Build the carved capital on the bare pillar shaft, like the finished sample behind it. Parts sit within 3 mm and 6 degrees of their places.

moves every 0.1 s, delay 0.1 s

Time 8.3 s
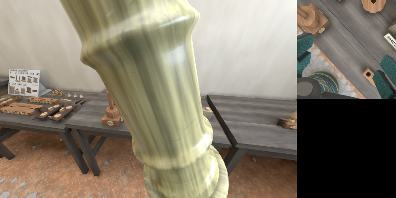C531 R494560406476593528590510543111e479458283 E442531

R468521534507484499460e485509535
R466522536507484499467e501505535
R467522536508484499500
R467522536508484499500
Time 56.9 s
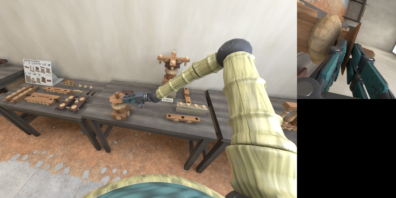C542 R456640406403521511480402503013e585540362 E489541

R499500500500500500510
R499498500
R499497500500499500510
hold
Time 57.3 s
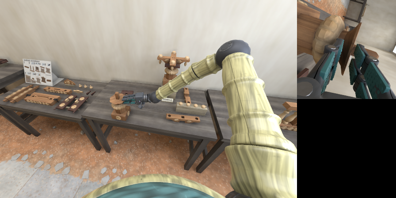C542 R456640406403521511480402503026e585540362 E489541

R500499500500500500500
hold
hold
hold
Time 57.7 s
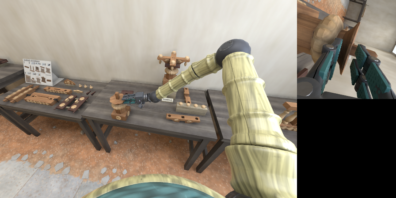C542 R456640406403521511480402503027e585539362 E489541

R506498498
R514496498
R522494498
R526495499500501500508e521495492
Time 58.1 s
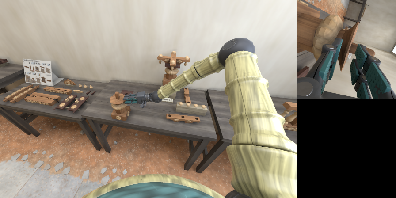C542 R460639405403521511480402503027e587538361 E489541

R525501511500507500500
R521511525500514500500
R513522535500518500500
R506530542500519500500
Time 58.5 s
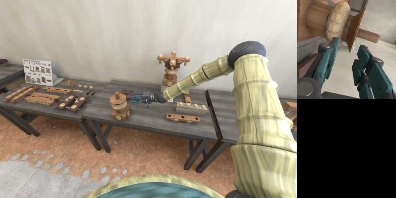C542 R470641413405520525480402505035e596540358 E489541

R500535544500519500500
R497536543500518500500
R495535540500517500500
R494533537500516499500
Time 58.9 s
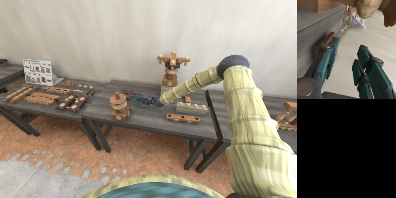C542 R471656431415520549483402510035e593555363 E489541

R492529530500514499500
R491524524500511500500
R492520518500508500500
R492516512500505500500
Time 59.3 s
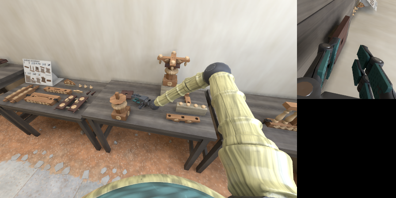C542 R468669444426521564484402514035e580567368 E489541

R494509506
hold
hold
hold
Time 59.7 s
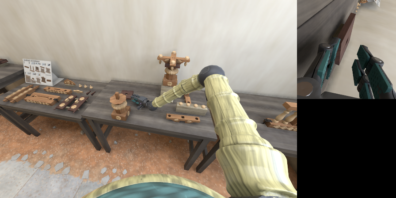C542 R466672446427521565485402514035e577569369 E489541

R494505504
R489510508
R487512510
R487510510
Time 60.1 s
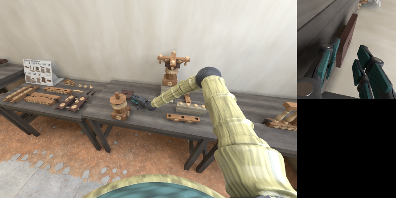C542 R463675448427521565485402514035e575571369 E489541

R488506510
R488503509
R491502508
R493501506
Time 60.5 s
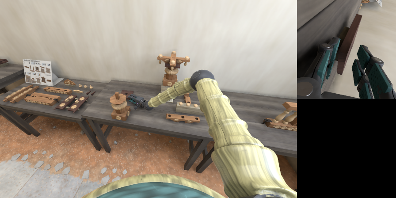C542 R458677453427521565485402514035e569576370 E489541

R495501504
R495501503500500500495
R497499502
R499496501500500499489
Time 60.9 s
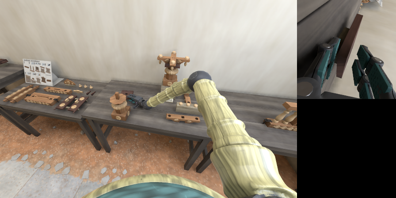C542 R456678455427521565485402514032e566578370 E489541

R501494500
R500493500500500500495
R500493500
R500493500
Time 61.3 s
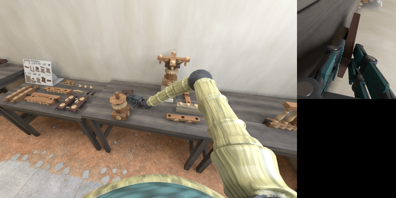C542 R456675455427521565484402514019e566576370 E489541

R500495499
hold
hold
R500500500500500500481
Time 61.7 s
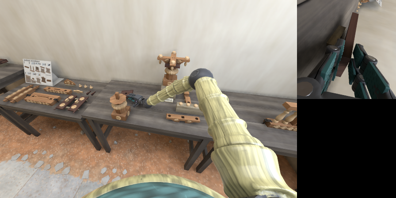C542 R456674455427521565484402514019e567574370 E489541

hold
hold
hold
hold
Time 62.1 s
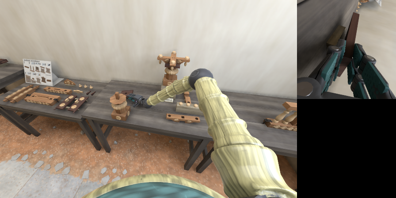C542 R456674455427521565484402514016e567574370 E489541

hold
hold
R500488499
R499475498
R499460496
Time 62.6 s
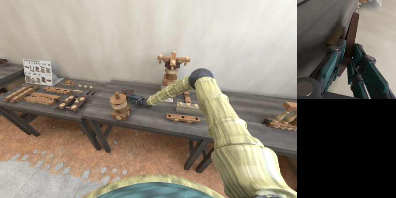C542 R456673454427521565484402514016e567573370 E489541

R499453492501500501500
R499448488502501502500
R499448484502501502500
R499449480502501502500
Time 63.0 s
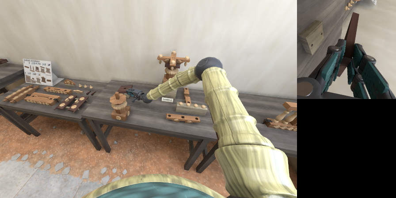C542 R456651450428520566485402514016e572553367 E489541

R498450477502500502500
R498451474503500503500
R498454471503501503500
R498457467503501503500
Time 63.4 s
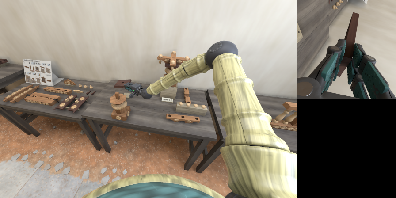C542 R456632441428517567487401512016e576540364 E489541

R498459463503501503500
R498464459503501503500
R497469457503502503500e502473488
R497476453504502504500e499479491
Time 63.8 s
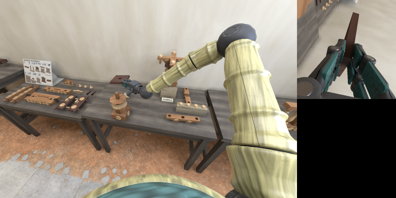C542 R455614426429512569491401508016e579525358 E489541

R497483450504502504500
R497495451504501504500
R498507455504501504500
R498516465503501503500
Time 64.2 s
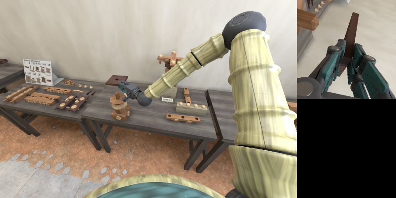C542 R454607405431505572496400504016e578519355 E489541

R497521476502501503500
R498522485
R499519492501500501500
R500511497
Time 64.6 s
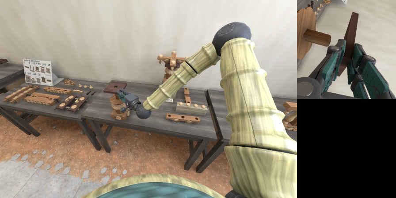C542 R454615393432501573500400501016e575527359 E489541

hold
hold
hold
R499505499501500500500
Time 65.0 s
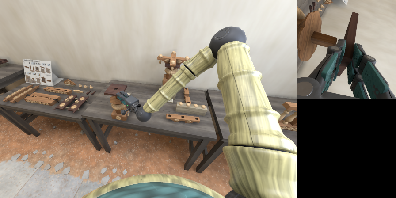C542 R453618392432501573500400501016e574529361 E489541

R498510499
R498511499
R499509500
R500508500
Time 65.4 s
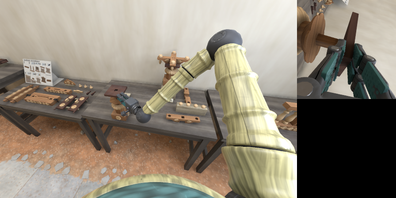C542 R453622392432501573500400500016e572533362 E489541

R500507499
R500504499
hold
R500499500
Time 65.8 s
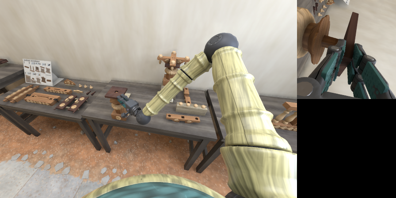C542 R453625392432500573500400500016e571535363 E489541

R500499500501500500500
R500500500
R500507500
R500513499
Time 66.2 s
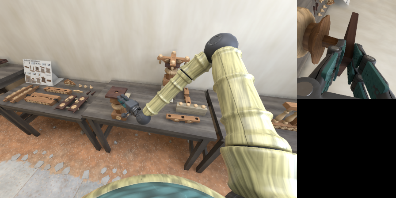C542 R453625392432500573499400500016e571534363 E489541

R500514500
R499512500
R499508499
R500506499
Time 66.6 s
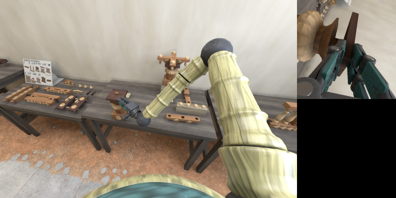C542 R453631392432500573499400500016e569539365 E489541

hold
R500501500500500500510
R499499500500500500505
R499499499
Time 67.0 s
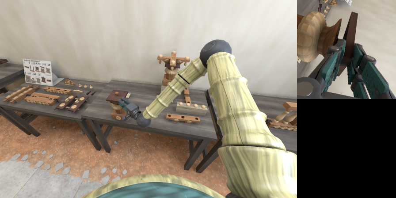C542 R453633392432501573499400500026e569541365 E489541

hold
R500498499
R502498497
R504498495e500497499
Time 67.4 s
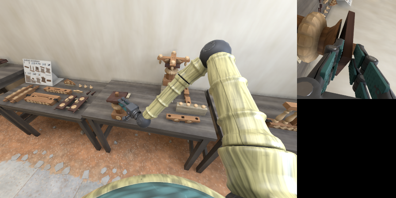C542 R453633392432501573499400501022e569541365 E489541

R504500495
R503503497
R502506498
R501509499
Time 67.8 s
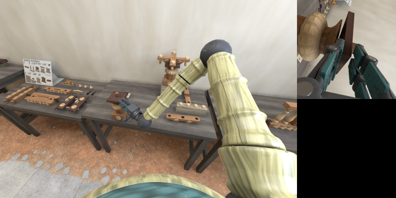C542 R455634391432500573499400500021e569541365 E489541

R500510500
R500508500
R500504499
hold
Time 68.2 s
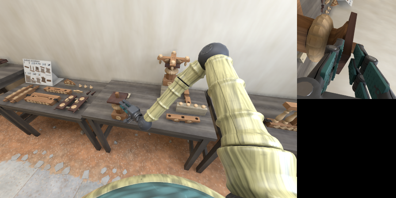C542 R455637390432500573499400500021e568544366 E489541

hold
hold
R504500495
R510500489
R518499486499501501500
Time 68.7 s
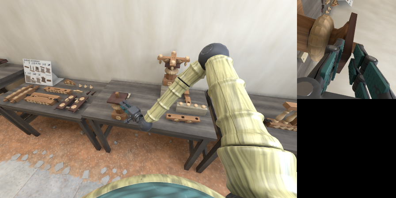C542 R456638389432500573499400500021e569544366 E489541

R524498488497502501500
R530500497492505503500
R534501506488507506500
R538502514486509507500
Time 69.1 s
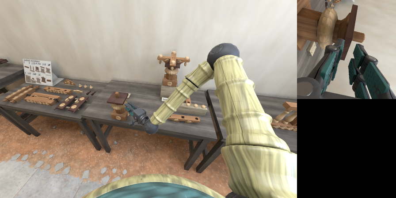C542 R470637386437505577505401511021e583544364 E489541

R541503517485509507540
R542504519486510507540
R543505520487510508540e542499484
R544506522487510508525
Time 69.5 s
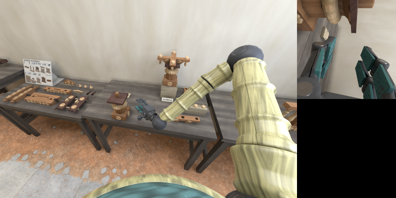C542 R486639393446515583517406528060e597544359 E489541

R544506523487511508500
R544505523487511508500
R544506524488512509500
R544506525489512509500
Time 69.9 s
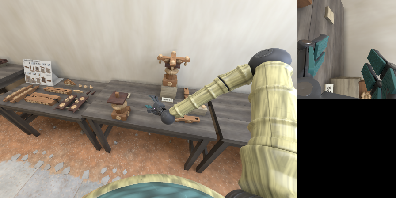C542 R508642405459527587537418543074e620545348 E489541

R544506524489512509500
R544506524489512509500
R543506524490512509500
R542507524490512509500
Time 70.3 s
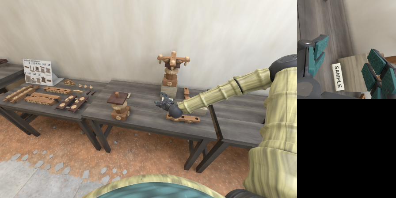C542 R527645415471536589556432546074e633547339 E489541

R543507525490513510500
R543506525491513510500
R542507524491513509500
R540507524491514509500
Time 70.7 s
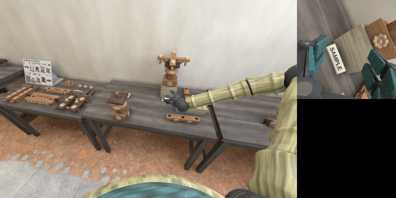C542 R544648425480544588573446543074e640549333 E489541

R539507524492514510500
R540508523492514510500
R540508523492514510500e505500495
R538508523493514509500e502498498
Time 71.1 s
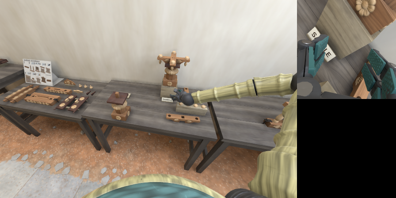C542 R564652437492554584589466530074e645551328 E489541

R537508523493515509500e500499500
R536508522494515510500e499501501
R535508521494515510500e498501502
R532509520494514509500e496500504
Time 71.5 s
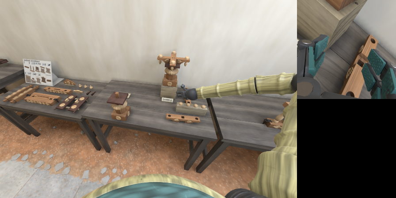C542 R581656447501561579598483512074e645551328 E489541

R528509518495513508500
R523508515496512507500
R517507512497510506500
R514506510497509505500
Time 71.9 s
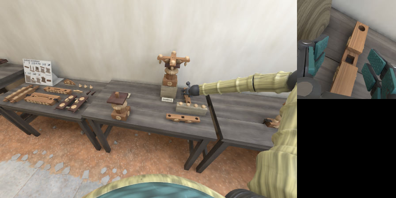C542 R591660453507566575600493496074e644551330 E489541

R512506508497508505500
R510508508498506504500
R508509507499504502500
R504506505
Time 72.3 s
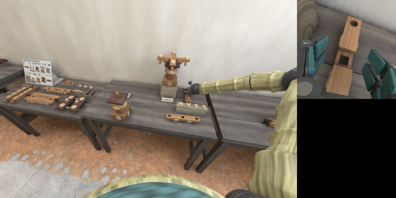C542 R596663457510569571599500486074e642552332 E489541

R500501502500501500500
hold
hold
hold
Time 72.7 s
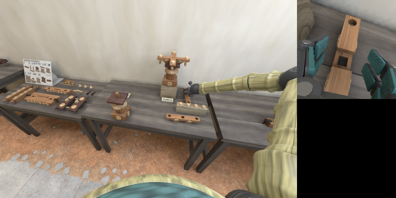C542 R597664458511570571599500485074e641553334 E489541

hold
R501506501
R502513502
R501517504
R501515506
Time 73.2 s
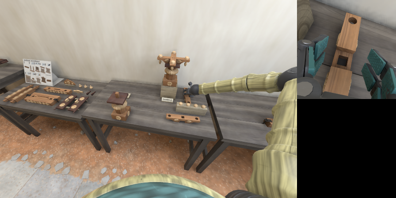C542 R597667458511570571599500485074e640555335 E489541

R501514506
R500512505
R500510504
R500506503
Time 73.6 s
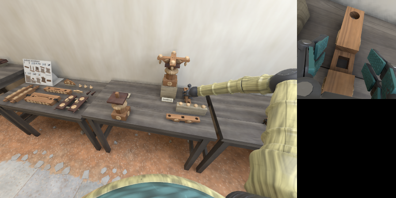C542 R598675461511570571599500485074e637560338 E489541

R500505502
R500504502
R500502501
R499500500
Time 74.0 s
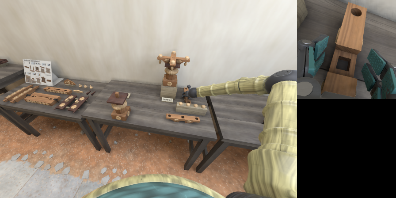C542 R598677462511570571599500485074e636561339 E489541

R499499499500499500460
R499499499500499500460
R500499500500500500460
R499500500500500500460
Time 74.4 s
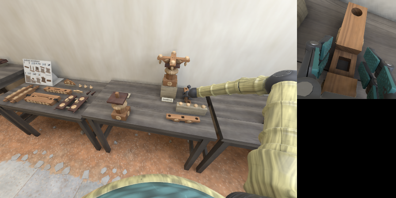C542 R598677462510570571599500485043e636561339 E489541

R499500500500500500490
R499500500500500500490
R499500500500500500490
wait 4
R500489499
R500477499
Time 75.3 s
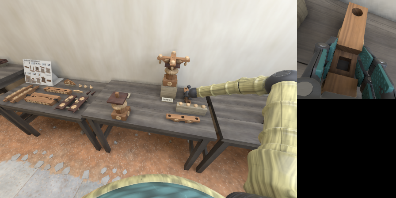C542 R598677463510570571599500485044e636561339 E489541

R499464500
R499456499
R499450499
R500446500
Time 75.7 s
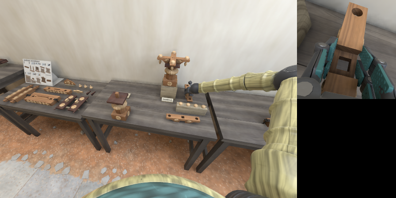C542 R598664462510570571599500485044e639553335 E489541

R499445500
R499445500
R499445500
R499445500
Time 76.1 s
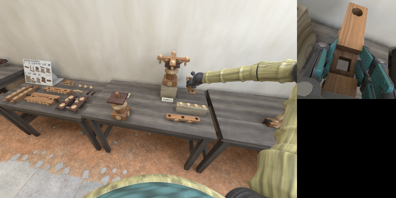C542 R598641462510570571599500485044e641540329 E489541

R499446500
R500447500
R500453499
R499459499
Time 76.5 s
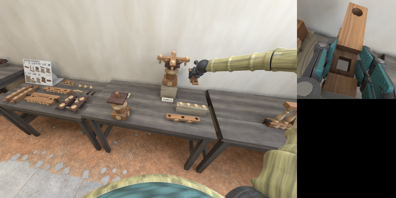C542 R598615462510570571599500485044e642527321 E489541

R499469500
R499477500
R499488500
R499495500
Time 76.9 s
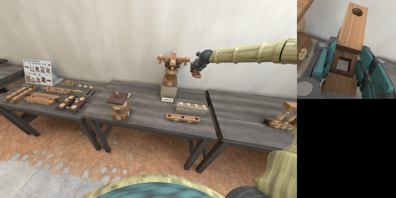C542 R598604462510570571599500485044e642524319 E489541

hold
hold
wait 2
R499498499
R499498498
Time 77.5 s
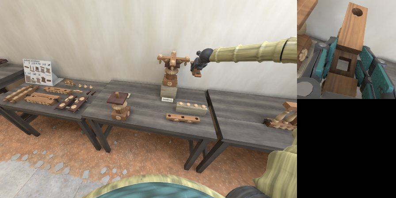C542 R598603462510570571599500485044e642524319 E489541

hold
hold
hold
B500500495
B500500482
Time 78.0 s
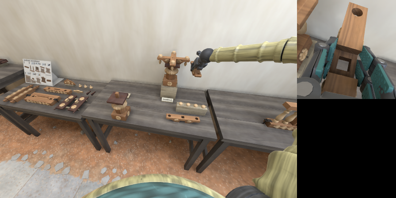C542 R598603462510570571599500485044e643524318 E489541

R501498499 B500500464
R503498498 B500500449
R503498497 B500500442
R501498498 B500500441
